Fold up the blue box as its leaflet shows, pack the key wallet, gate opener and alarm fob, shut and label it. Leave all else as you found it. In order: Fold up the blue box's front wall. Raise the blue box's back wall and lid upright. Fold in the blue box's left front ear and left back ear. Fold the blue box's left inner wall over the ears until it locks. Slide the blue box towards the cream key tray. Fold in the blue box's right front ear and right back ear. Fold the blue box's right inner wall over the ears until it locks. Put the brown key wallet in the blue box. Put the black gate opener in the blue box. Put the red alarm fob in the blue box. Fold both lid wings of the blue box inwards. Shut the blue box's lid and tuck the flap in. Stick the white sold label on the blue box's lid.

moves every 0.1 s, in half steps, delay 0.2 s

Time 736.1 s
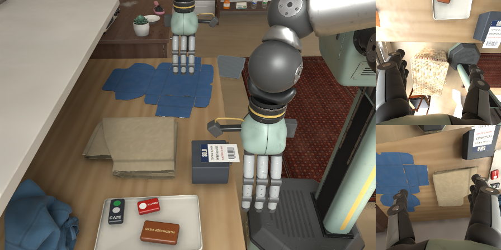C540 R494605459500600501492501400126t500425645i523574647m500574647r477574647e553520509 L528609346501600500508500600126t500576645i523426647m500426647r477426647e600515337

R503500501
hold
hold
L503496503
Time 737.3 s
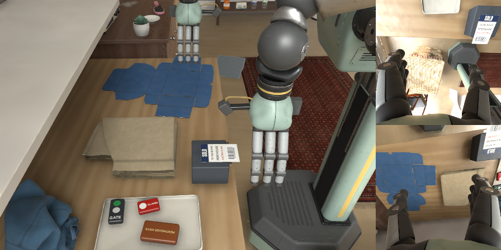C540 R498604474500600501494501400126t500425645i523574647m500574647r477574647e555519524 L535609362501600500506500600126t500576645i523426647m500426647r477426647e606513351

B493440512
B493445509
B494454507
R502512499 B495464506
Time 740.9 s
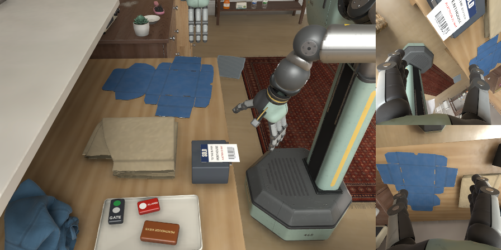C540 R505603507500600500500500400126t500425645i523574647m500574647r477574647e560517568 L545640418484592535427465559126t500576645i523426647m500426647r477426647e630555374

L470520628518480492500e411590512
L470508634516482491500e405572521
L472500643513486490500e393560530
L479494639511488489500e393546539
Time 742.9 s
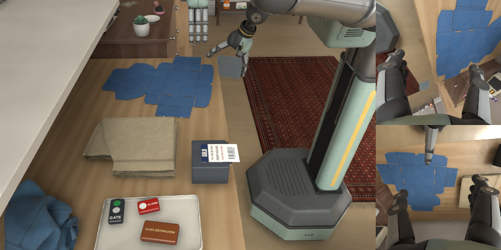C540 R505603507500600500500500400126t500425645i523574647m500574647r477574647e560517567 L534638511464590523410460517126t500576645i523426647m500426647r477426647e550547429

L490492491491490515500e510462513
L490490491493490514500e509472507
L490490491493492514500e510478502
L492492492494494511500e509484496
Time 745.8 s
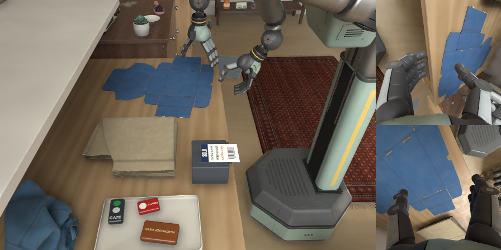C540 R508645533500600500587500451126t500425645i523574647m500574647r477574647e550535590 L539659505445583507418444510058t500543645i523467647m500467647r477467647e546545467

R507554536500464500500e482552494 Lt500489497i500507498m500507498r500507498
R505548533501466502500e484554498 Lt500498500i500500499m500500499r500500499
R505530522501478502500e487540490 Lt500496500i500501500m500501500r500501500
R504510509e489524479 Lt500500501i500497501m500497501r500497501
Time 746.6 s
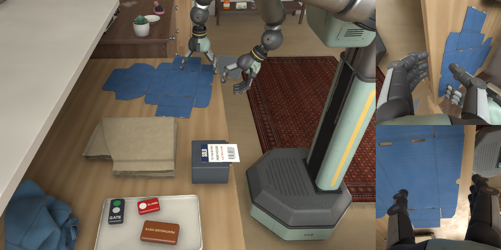C540 R508661543499600500599501487126t500425645i523574647m500574647r477574647e547548599 L539659505445583507418444510043t500531645i523471646m500471646r477471646e546545467

R505556502 L508520508
R505564502 L509524507
R504556500 L509522507
R503542503 L509522507
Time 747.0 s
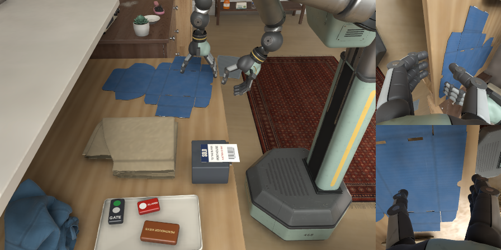C540 R509667542500600500599500487126t500425645i523574647m500574647r477574647e546552598 L539661505445583507418444510043t500531645i523471647m500471647r477471647e545547468

R508532503 L511522506
R522518501 L511522506
R540514498 L509522505
R549514499 L507522506
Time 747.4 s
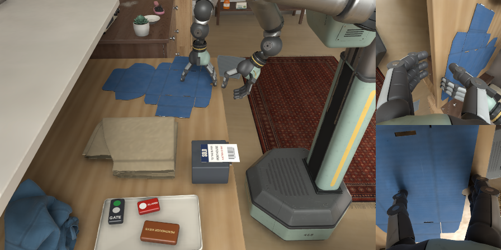C540 R509676542499600500599501487126t500423644i523574647m500574647r477574647e545558596 L540666506445583507418444510043t500531645i523471647m500471647r477471647e544553470

R551514498t500504502e495512483 L509520505
R554512499e494508476 L509512505
R556512498t500507503
R554508499t500510505
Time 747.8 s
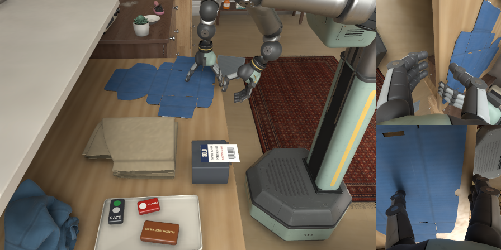C540 R518676541499600500599501487126t500418642i523574646m500574646r477574646e545557598 L540671506445583507418444510043t500531645i523471647m500471647r477471647e543557471

R549508499t500512505
R533508501t500513505
Rt500514506
Rt500514506
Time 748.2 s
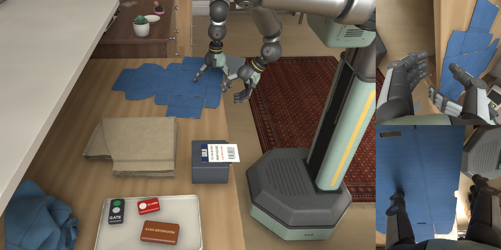C540 R526677540497600500599503487126t500418642i523574647m500574647r477574646e546557599 L541671506445583507418444510043t500531645i523471647m500471647r477471647e544557471

Rt500514506
Rt500515506
Rt500515506
Rt500515506 L508502503
Rt500516506 L509502505
hold
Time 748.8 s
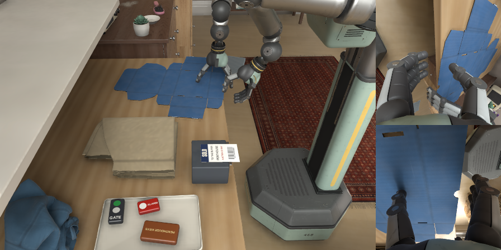C540 R527676540496600500599504487126t500422644i523574647m500574647r477574646e546557599 L541671506445583507418444510043t500531645i523471647m500471647r477471647e543557471

Rt500516505
hold
Rt500516505
R512510503
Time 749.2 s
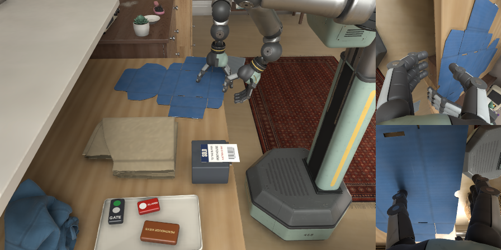C540 R527676540496600500599504487126t500424645i523574647m500574647r477574646e546557599 L541671507445583507418444510043t500531645i523471647m500471647r477471647e544557472

R522510501
R533510501
R537510500t500513505
R535512500
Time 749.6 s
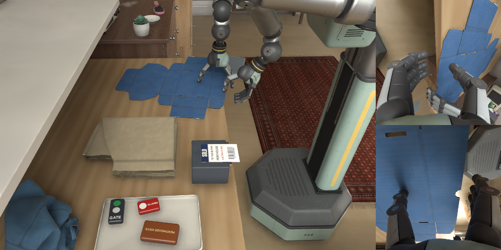C540 R529676539496600500599504487126t500426645i523574647m500574647r477574646e546557599 L541671507445583507418444510043t500531645i523471647m500471647r477471647e544557472

R525512502
R517510504t500513505
hold
hold
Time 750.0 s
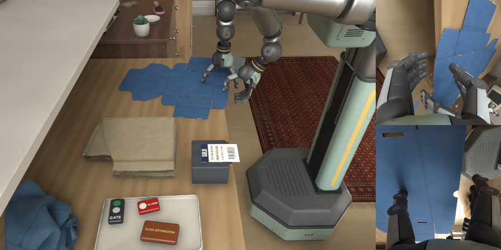C540 R533676539496600500599504487126t500424645i523574647m500574647r477574646e546557599 L541671506445583507418444510043t500531645i523471647m500471647r477471647e544557472

R507490506
R498472510
R462476523
R424488535t500495498e497496488 L508502508
R405496543499502498500t500490496e494504481 L507514525
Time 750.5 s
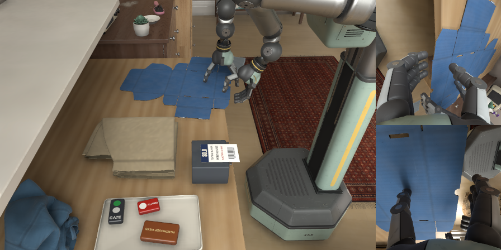C540 R533673539498600500599502487123t500434649i523574647m500574647r477574647e546555601 L541671506445583507418444510043t500531645i523471647m500471647r477471647e544557472

R401498544t500489496 L507524543500502500500
R404498545e488528472 L506526550
R410500543500502500500t500496498e485538465 L503524549500502500500
R415504541e484550461 L493516540e492522475
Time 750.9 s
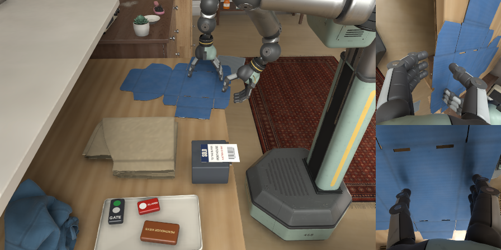C540 R510671548500600500599500486126t500427646i523574647m500574647r477574647e547555603 L541674512445583508418444511043t500531645i523471647m500471647r477471647e544562477

R425508534e481548451 L485508530500502500500e489522453
R461524521 L478504525e488514451
R489536509 L479502522e492504460
R504528505 L488500514e492498466
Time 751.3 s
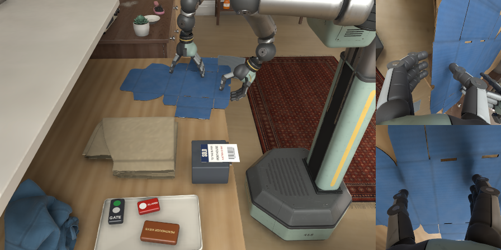C540 R493672555500600499599500485126t500425645i523574647m500574647r477574647e546561601 L538677520445583508418444512043t500531645i523471647m500471647r477471647e544566477

L499500507e496498465
hold
L503502503
Ri500498501m500498501r500498501 L505500502
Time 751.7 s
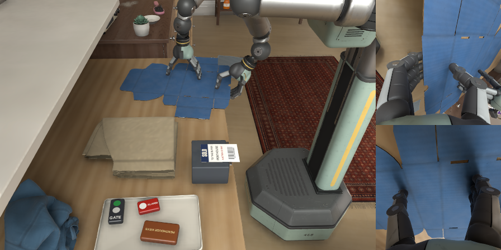C540 R491675556500600499599500485126t500425645i523575646m500575646r477575646e545564599 L535677522445583509418444512043t500531645i523471647m500471647r477471647e543566476

L508490503
L510478504
L509472507
L505472507
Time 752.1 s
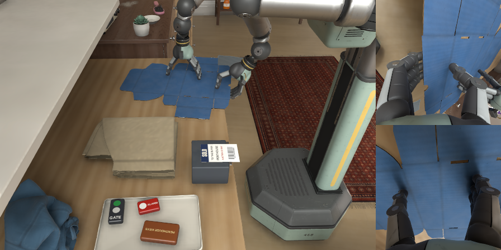C540 R491675556500600499599500485126t500424645i523575646m500575646r477575646e545564599 L535675522445583509418444512043t500531645i523470647m500470647r477470647e544565476

Ri500497501m500498501r500498501 L499472507499500498500
Rm500497501 L492470506498498496500
Rr500497501 L485470506498498494500
Rt500499500 L477470508498500494500
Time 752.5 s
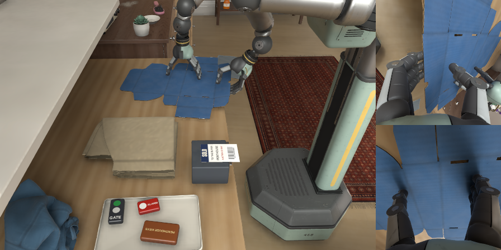C540 R491675556501600499599499486126t500425645i523575646m500575646r477575646e545563599 L535669523445583509418445512045t500531645i523469647m500469647r477468647e544560475

L469472509499500494500i500503499m500503499r500504499
L463476509499500494500i500504499m500504499
Rr500498501 L459480511i500505499m500505499r500505499
Rt500501501i500498501m500498501 L457484512501500497500m500505499r500505499
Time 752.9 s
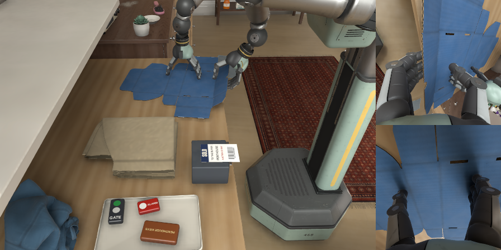C540 R491675556501600499599499485126t500424645i523574646m500574646r477574647e545564598 L531664523449585507416448513047t500531645i523467647m500467647r477467647e544556471

Rt500502501 L455492511501500497500i500505499m500505499r500506499
Rm500499501 L453498511500498496500i500502500m500502500r500502500e498502464
L459506511499498494500t500496500i500502500m500502500r500502500e497506468
Rt500503501i500499501r500499500 L465512509499500492500t500494499r500502500e496514471
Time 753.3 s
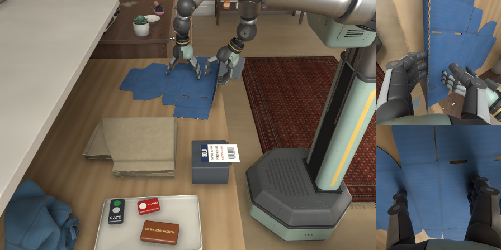C540 R491675556500600499599499485126t500423645i523573647m500573647r477573647e545564599 L521661525452587507414451513044t500531645i523470646m500470646r477469646e544553465

Rr500499500 L471518508498500490500
Rm500499500r500500501 L476518506500500489500
Rr500501500 L487514505501500491500
L499510503499498492500
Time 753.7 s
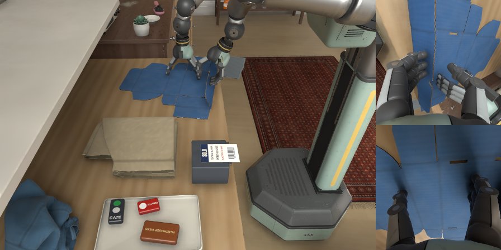C540 R491675556500600499599499485126t500423645i523573647m500573647r477573647e545564599 L514662526457590506411457513040t500527644i523470646m500470646r477469646e543554464

Rt500503501i500499500m500499500 L515502500498498490500t500497500i500504500m500504500r500504500
L530498498497500488500i500503500
L535498496497500488500r500503500
Rt500503502m500500501 L533498497498500490500t500497500i500503500m500503500r500503500
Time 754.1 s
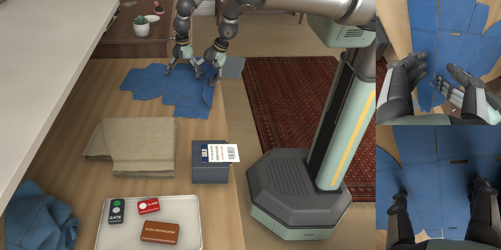C540 R491675556500600499599499485126t500424645i523574647m500574647r477574647e545564599 L514663526465593505408464513037t500526644i523472646m500471646r477471646e543554463

L532502497499500492500i500503500m500503500r500503500
Rt500504502 L532504497499500492500t500497500r500503500
L530508500499500492500t500496499i500504499m500504499r500504499
Rm500499500 L529512501498500494500t500496499i500504499m500504499r500504499
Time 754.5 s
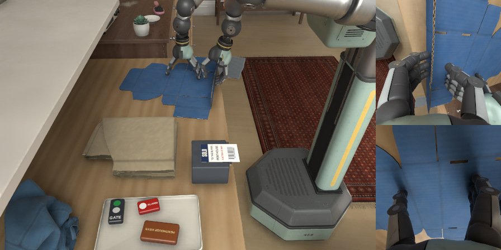C540 R491675556500600499599500485126t500424645i523574647m500574647r477574647e545564599 L521663525472596504405471514030t500522644i523475646m500474646r477474646e543554462

L528516499498500494500t500495498i500504499m500504499r500504499
R510510504 L525516498t500495499i500504500m500504500r500504500
R514488503m500499500 L515510500t500495499r500504500
R518466501 L507504501499500498500t500503502i500500501m500500501r500500501
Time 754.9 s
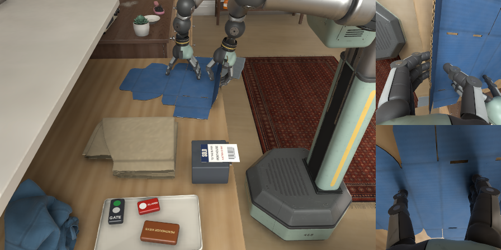C540 R491675556500600499599500485126t500424645i523574646m500574647r477574647e545563599 L528665524477597503404477514022t500518643i523479645m500479645r477478645e543556462

R513468501t500501500 L503500503t500501503i500502501m500502501r500502501
R510488502t500498499i500501500m500501500 Lt500500503i500506501m500506501r500505501
Lt500498501i500509500m500509500r500509500
Lt500496500i500505500m500505500r500505500
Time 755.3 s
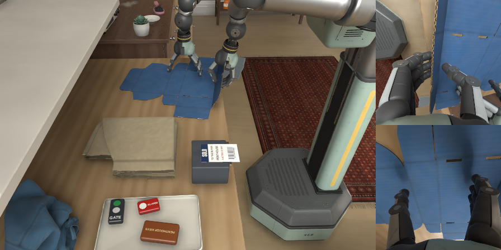C540 R493670556500600500599500485126t500427646i523573647m500573647r477574647e546560602 L529666524478597503404477514019t500518644i523481646m500481646r477480646e543556462

Lt500496500i500505500m500505500r500505500
R504502505 Lt500493498i500503499m500503499r500503499
R507502506 Lt500486494i500507497m500507497r500507497
R508502508 Lt500481491i500510496m500510496r500510496
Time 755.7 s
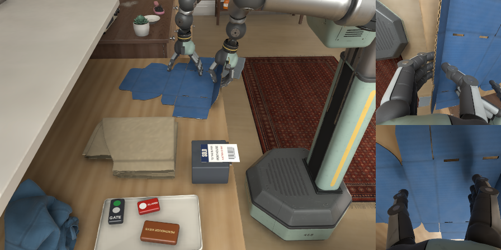C540 R493670556500600500599500485126t500425645i523574647m500574647r477574647e546560602 L529666524478597503404478514009t500514645i523488647m500488647r477487647e543556462

Lt500487493i500507497m500507497r500507497
Lt500495498i500503499m500504499r500504499
R504502505 Lt500496498m500503499r500503499
Lt500497499
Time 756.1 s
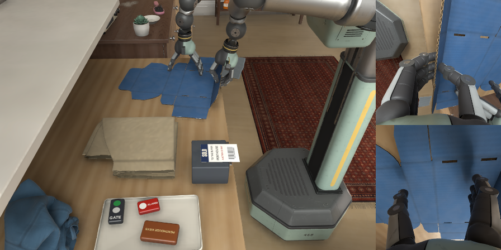C540 R493670556500600500599500485126t500425645i523574647m500574647r477574647e546560602 L529666524478597503404477514000t500508642i523491645m500491645r477490645e543556462

Rt500501500i500498500m500498500r500498500 Lt500494498i500504499m500504499r500504499
R504490505t500505500i500494500m500495500r500495500 Lt500488494i500507497m500507497r500507497
R504480505500502500500t500508500i500491500m500492500r500492500 Lt500486493i500508497m500509497r500508497
R499482509497516499500t500510500i500490500m500490500r500490500 Lt500485492i500509496r500509496
R494490518494530496500t500510499i500490499m500490499r500489499
R492494521491534495500t500508499i500490499m500490499r500489499 Li500509497
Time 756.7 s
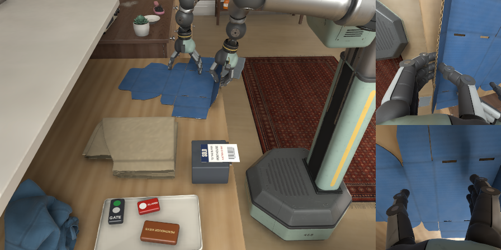C540 R493667557500600499599500483119t500431646i523567647m500567647r477567647e547558604 L529666524478597503404477514000t500507643i523492645m500491645r477491645e543556462

R492494521491536495500t500507499i500490499m500490499r500490499 Lm500509496
R493494520494536496500t500506500i500489500m500490500r500490500 Lr500509497
R493494520494534496500t500507500i500489500m500489500r500489500
R491494519492534497500t500507500i500494501m500489501r500494501
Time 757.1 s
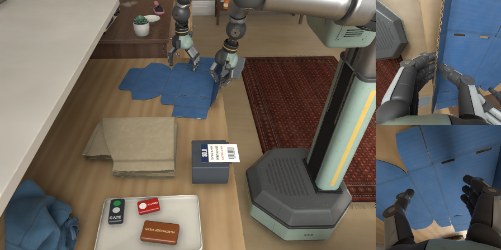C540 R490665560502600493591495458097t500440645i523554646m500555646r477554646e548560608 L529666524478597503404477514000t500507643i523492646m500492646r477491645e543556462

R491494519494536496500t500509500i500495500m500495500r500494500
R493494520493536494500t500509500i500495500m500495500r500495500
R495494519491534495500t500510500
R493494520492534497500t500501500i500498500r500498500
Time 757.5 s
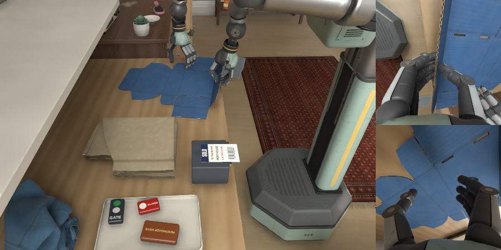C540 R488664563502599489578491438081t500446645i523546647m500545647r477546647e549562610 L529666524478597503404477514000t500507643i523492646m500492646r477491646e543556462

R493494520494536496500t500508500i500494500m500494500r500494500
R494494518494536496500t500499500i500499500m500499500r500499500
R493494518492534497500t500503500
R493494520491534495500m500502500r500502500
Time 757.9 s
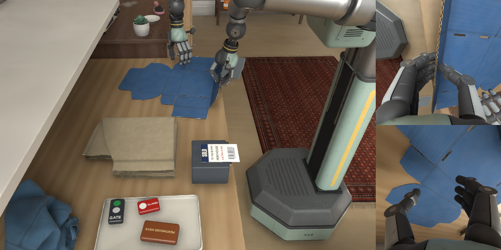C540 R485662567502598483559485420071t500453645i523542647m500541647r477542646e550564614 L529666524478597503404477514000t500507643i523492646m500492646r477491646e543556462

R495494519493534494500e485510474
R495494519494536496500e490506476
R493494518492536497500
R493494518492534497500
